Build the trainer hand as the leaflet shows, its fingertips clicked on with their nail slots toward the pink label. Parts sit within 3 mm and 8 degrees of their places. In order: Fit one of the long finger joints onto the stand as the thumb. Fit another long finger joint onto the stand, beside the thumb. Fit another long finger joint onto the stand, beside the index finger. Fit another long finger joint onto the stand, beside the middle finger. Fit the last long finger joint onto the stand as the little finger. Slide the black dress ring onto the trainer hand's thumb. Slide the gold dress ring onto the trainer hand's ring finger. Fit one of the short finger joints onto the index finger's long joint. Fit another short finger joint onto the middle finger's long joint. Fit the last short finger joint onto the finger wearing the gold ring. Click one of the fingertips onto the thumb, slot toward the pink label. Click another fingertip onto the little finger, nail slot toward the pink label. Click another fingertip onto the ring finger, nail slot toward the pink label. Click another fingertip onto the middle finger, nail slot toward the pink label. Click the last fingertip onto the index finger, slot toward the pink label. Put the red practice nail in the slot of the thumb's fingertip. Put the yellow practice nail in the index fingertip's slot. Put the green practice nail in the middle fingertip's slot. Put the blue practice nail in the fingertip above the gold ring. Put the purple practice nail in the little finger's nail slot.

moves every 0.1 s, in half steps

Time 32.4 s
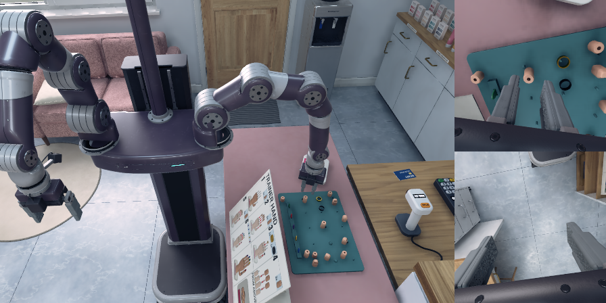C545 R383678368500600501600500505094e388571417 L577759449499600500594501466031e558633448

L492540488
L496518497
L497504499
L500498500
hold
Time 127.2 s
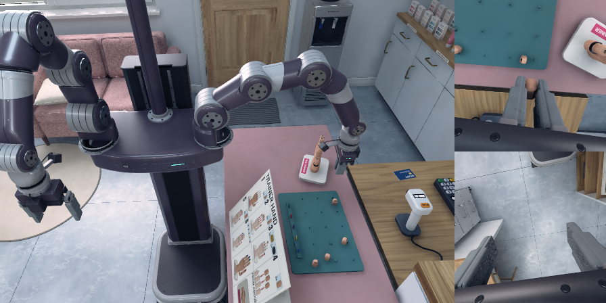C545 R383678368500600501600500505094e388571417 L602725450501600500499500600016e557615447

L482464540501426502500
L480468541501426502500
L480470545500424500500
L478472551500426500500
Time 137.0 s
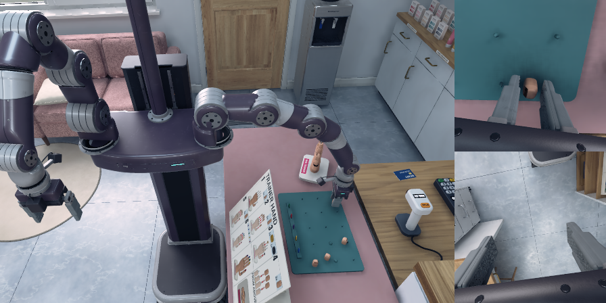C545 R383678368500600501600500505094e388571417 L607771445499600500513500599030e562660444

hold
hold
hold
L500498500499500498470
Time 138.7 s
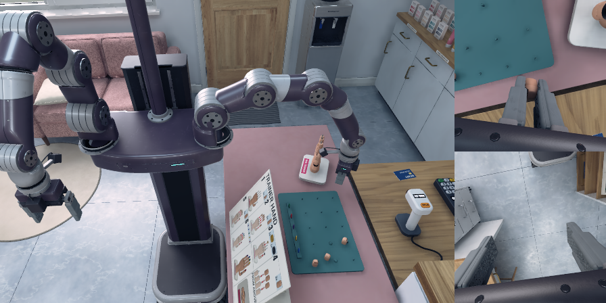C545 R383678368500600501600500505094e388571417 L606741449501600499542500591016e561628448

L492400539501574502500
L490412549501572502500
L489428565501574502500
L486444580501574502500
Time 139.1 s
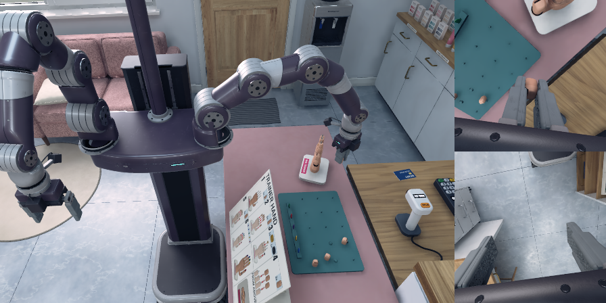C545 R383678368500600501600500505094e388571417 L605721459501600500583499555016e555613454

L485464592501572502500
L484478601500572500500
L484490605500568500500
L484498605500564500500
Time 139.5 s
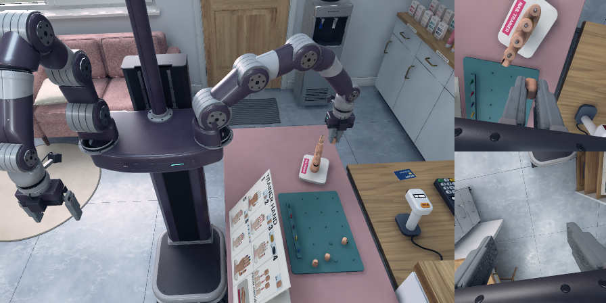C545 R383678368500600501600500505094e388571417 L602714482500600499600500497016e552612466

L485500594502550499500
L487500579502536499500
L489498556502522499500
L493498537502510499500
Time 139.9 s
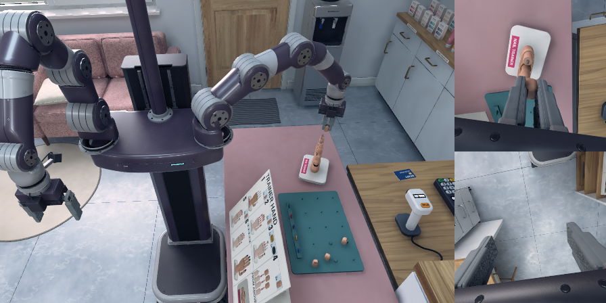C545 R383678368500600501600500505094e388571417 L600715499500600499595500469016e550615476

L495498518502504499500
hold
L497498499500500500500
hold
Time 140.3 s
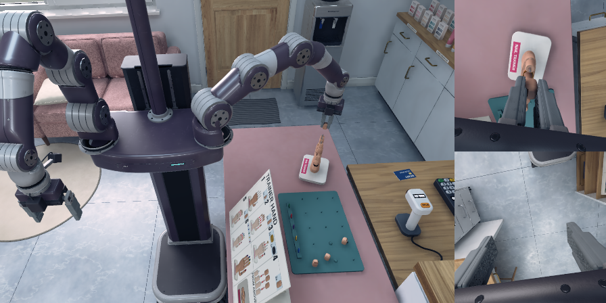C545 R383678368500600501600500505094e388571417 L599715503500600500594500466016e549616477

hold
L498502501
L498510501
L498524501
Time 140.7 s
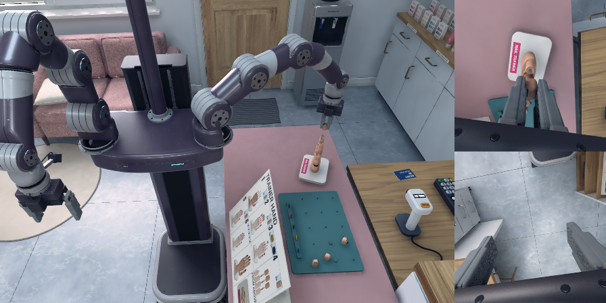C545 R383678368500600501600500505094e388571417 L599716503500600500594500466016e550617477

L498536501
L497538499
L499532498
L498522496
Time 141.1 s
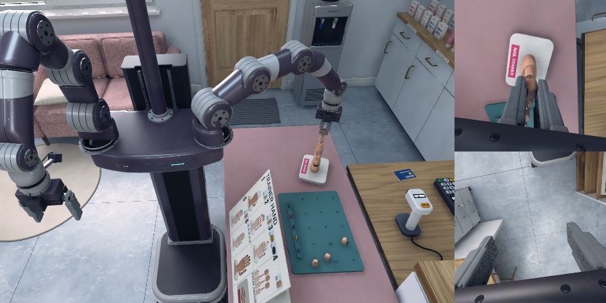C545 R383678368500600501600500505094e388571417 L599724503500600500594500466016e551623478

L496512495
L496508497
L499508498
L497506499
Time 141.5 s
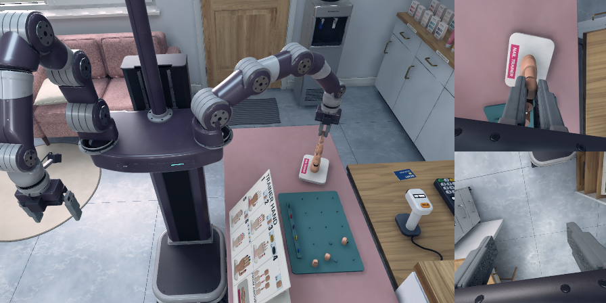C545 R383678368500600501600500505094e388571417 L599727503500600500594500466016e552625478

hold
hold
hold
L497506499
L497510499
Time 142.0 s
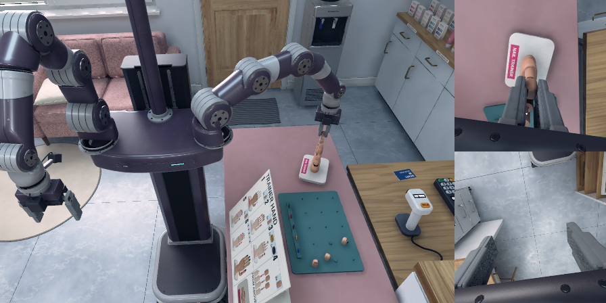C545 R383678368500600501600500505094e388571417 L599727503500600500594500466016e552625478

L498512501
L498514501
hold
hold
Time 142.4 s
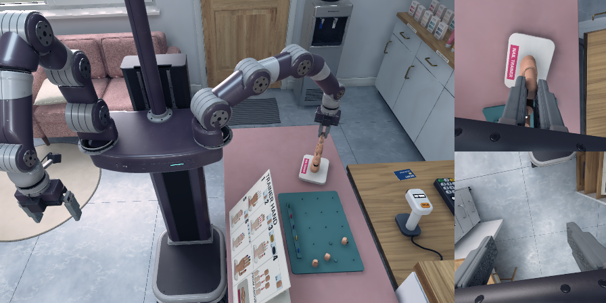C545 R383678368500600501600500505094e388571417 L599729503500600500594500466016e552626478

hold
L500500500
L500496500
hold
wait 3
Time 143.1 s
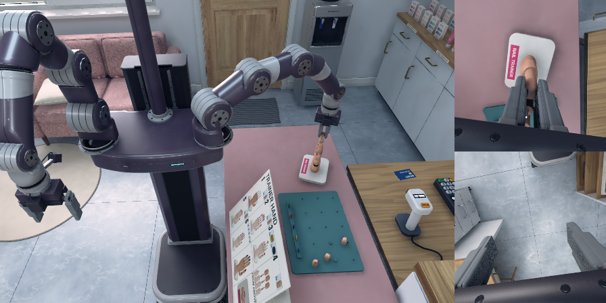C545 R383678368500600501600500505094e388571418 L599728503500600500594500466016e552626478

L498498501500500500514
L498498501500500500511
L497498499
hold
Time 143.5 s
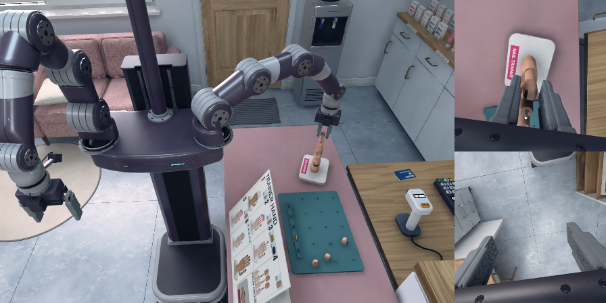C545 R383677368500600501600500505094e388571417 L599729503499600500594500466027e552626479

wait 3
L499498498
hold
L498498496
hold
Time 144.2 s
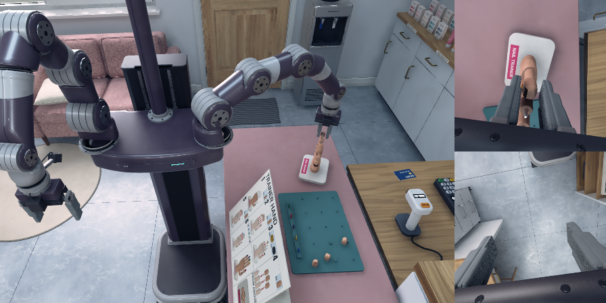C545 R383678368500600501600500505094e388571417 L599729502499600500594500466027e552626478

hold
hold
L497474499
L497450499
L497438493
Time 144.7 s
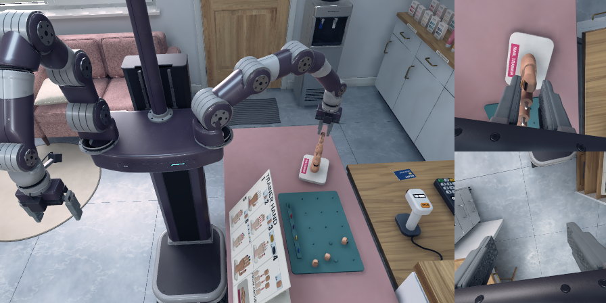C545 R383677368500600501600500505094e388571417 L599725502500600500594500466027e551622478

L496442482
L493460454500496500500
L490482429500490500500
Re500502500 L489500403500482500500e508466452
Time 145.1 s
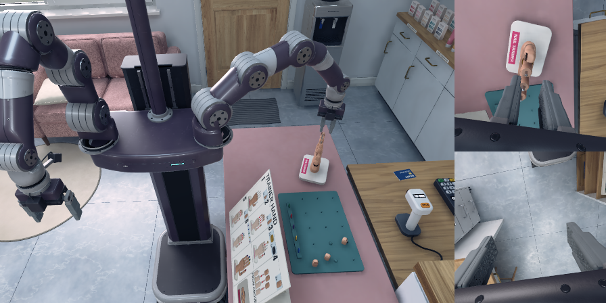C545 R383678369500600501600500505094e388571417 L598715493500600500595500469027e550612472

L487512386500476500500e511474444
L484522381500470500500e512488438
L484530384498464501503e512500438
L484538385498460501500e517512438
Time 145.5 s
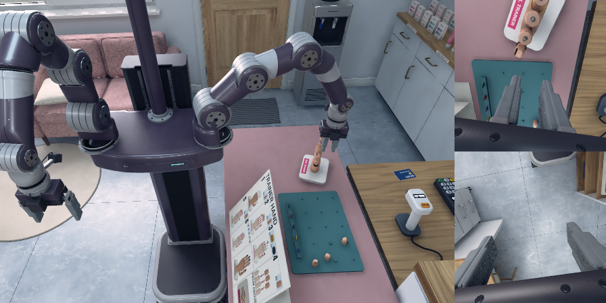C545 R383678368500600501600500505094e388572418 L595720468500600500600500492030e552608458

L483546388498460501500e519520438
L484550390500458500500e520528435
L485552392500456500500e518534431
L487552391500454500500e514538429
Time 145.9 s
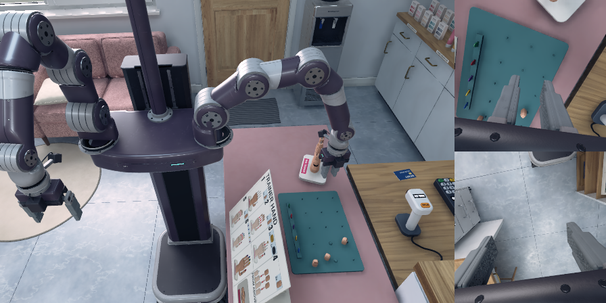C545 R383678368500600501600500505094e388572418 L592731444500600501597500524030e556614443

L486552389498454501500e512542428
L485552392497456499500e509546427
L486552393499458498500
L487554391499458498500
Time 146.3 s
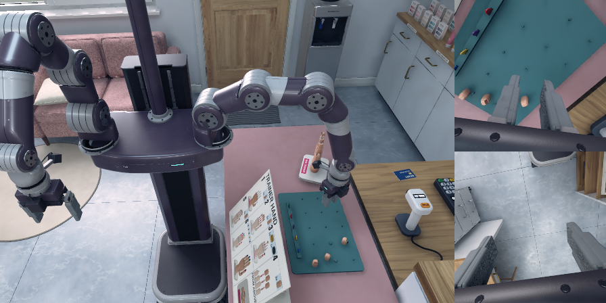C545 R383678368500600501600500505094e388572418 L590742420500600501584500555030e558623427

L486554389499460498500
L487552391497466499500
L487552395497470499500
L489548408497476499500
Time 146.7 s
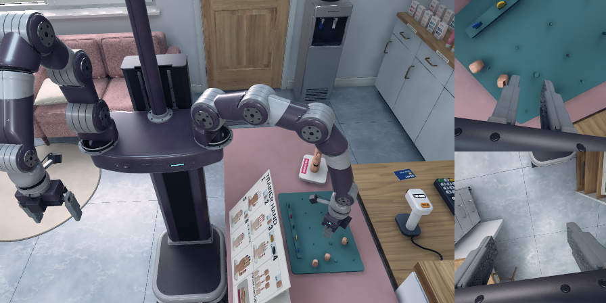C545 R383678368500600501600500505094e388572418 L587754396500600501566500575030e555637410

L490542425497482499500
L494538452497490499500
L497532479497496499500
L497518493
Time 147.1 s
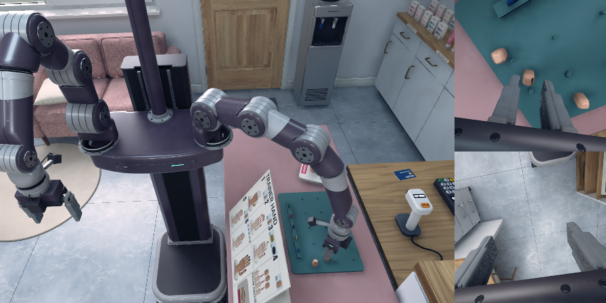C545 R383678368500600501600500505094e388572418 L585763384500600500559500581030e552648403

L499504498
hold
hold
hold
hold
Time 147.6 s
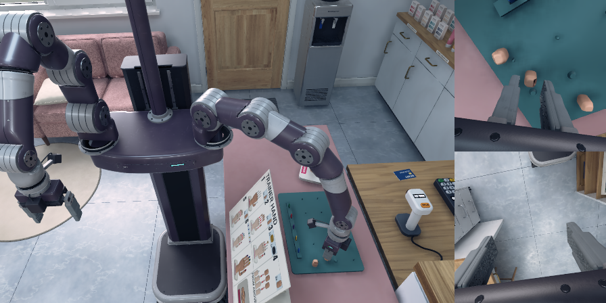C545 R383678368500600501600500505094e388572418 L586764383500600500559500581030e552648403

L500498504
hold
L497496504
hold
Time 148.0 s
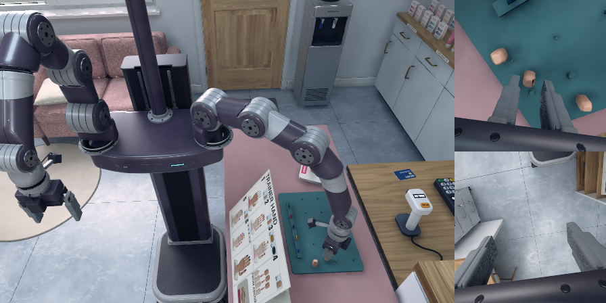C545 R383678368500600501600500505094e388572418 L586764384500600500559500581030e553648404

hold
hold
L500514500
L499528498
L497530499
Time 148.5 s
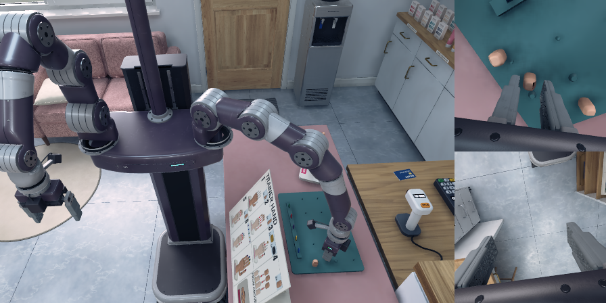C545 R383678368500600501600500505094e388572418 L586767384500600500559500581030e552652403

L498524501
L499514503
hold
hold
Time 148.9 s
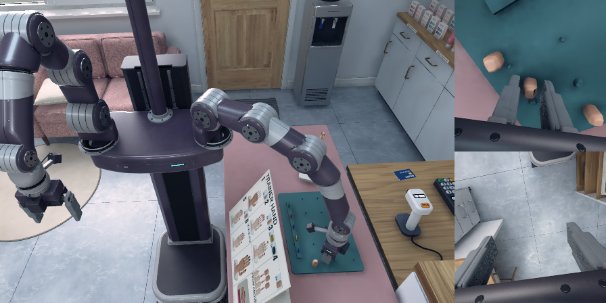C545 R383678368500600501600500505094e388572418 L586771384500600500559500581030e552656404

L496498502500500500470
hold
hold
hold
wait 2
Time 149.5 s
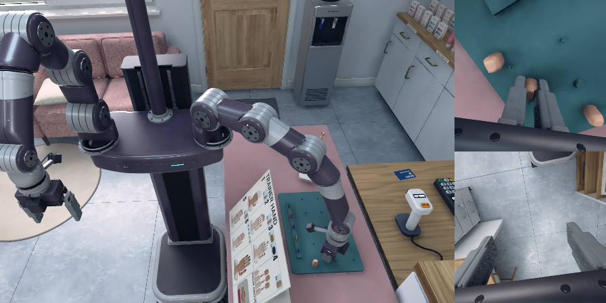C545 R383678368500600501600500505094e388572418 L586771384500600500559500581017e552656404

L499474503
L499452507
L501440529500496500500
L503438552500490500500
